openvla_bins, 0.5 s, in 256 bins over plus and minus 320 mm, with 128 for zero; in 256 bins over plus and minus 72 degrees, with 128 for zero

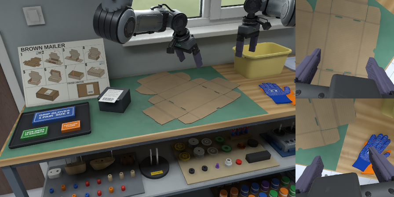R 456 -219 1088, 6 87 49, 80 -33 50, 94. L 190 -167 1039, 39 65 65, 60 36 -71, 94. Base. Camera 1376, -6 -87 -49

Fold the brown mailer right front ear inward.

128 135 132 128 128 128 255 128 135 132 128 128 128 255 128 128 128
